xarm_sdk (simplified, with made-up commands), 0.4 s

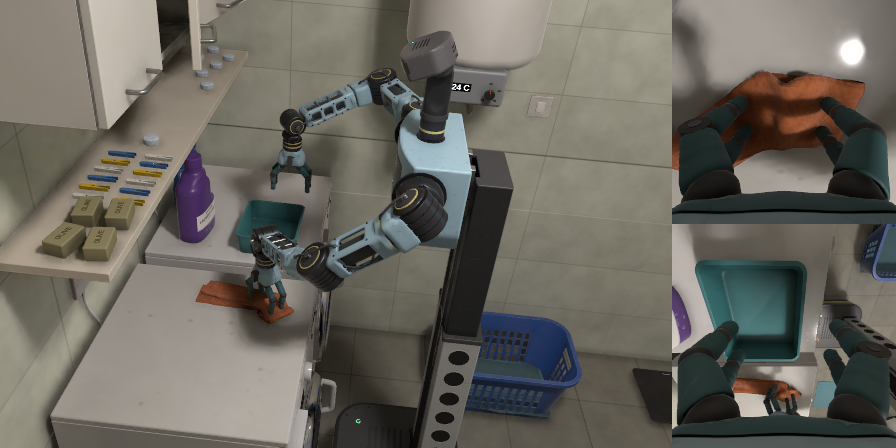R 438 -376 1051, 0 0 -100, -100 0 0, 94, tips 19 -55 131, 19 55 131, -19 55 131, -19 -55 131. L 451 -12 872, 0 1 -100, -75 66 1, 74, tips 18 46 131, 19 -45 131, -19 -45 131, -19 46 131. Base. Camera 187 1386 2106, 5 -83 -56, -99 -9 6
right.set_servo_cartesian([437.6, -376.3, 1051.2, -179.7, 0.1, -89.8])
right.set_gripper_position(717)
right.move_thumb(18.6, -55.1, 130.8)
right.move_index(18.6, 55.3, 131.4)
right.move_middle(-18.6, 55.2, 130.9)
right.move_ring(-18.6, -54.9, 130.9)
left.set_servo_cartesian([450.7, -12.2, 871.6, 179.6, 0.1, -131.3])
left.set_gripper_position(566)
left.move_thumb(18.3, 45.6, 131.1)
left.move_index(18.6, -45.1, 130.7)
left.move_middle(-18.6, -45.4, 130.9)
left.move_ring(-18.6, 45.6, 130.7)
base.move(0.0, 0.0, 0.0)

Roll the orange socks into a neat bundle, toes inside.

right.set_servo_cartesian([438.4, -376.1, 1051.1, -179.8, 0.0, -89.8])
right.set_gripper_position(721)
right.move_thumb(18.6, -55.3, 130.8)
right.move_index(18.6, 55.7, 131.3)
right.move_middle(-18.6, 55.6, 130.8)
right.move_ring(-18.6, -55.3, 130.9)
left.set_servo_cartesian([451.1, -11.7, 868.0, 180.1, 0.1, -131.2])
left.set_gripper_position(483)
left.move_thumb(18.3, 40.6, 131.1)
left.move_index(18.6, -39.1, 130.7)
left.move_middle(-18.6, -40.4, 130.9)
left.move_ring(-18.6, 39.6, 130.7)
base.move(-0.1, 0.0, 0.0)
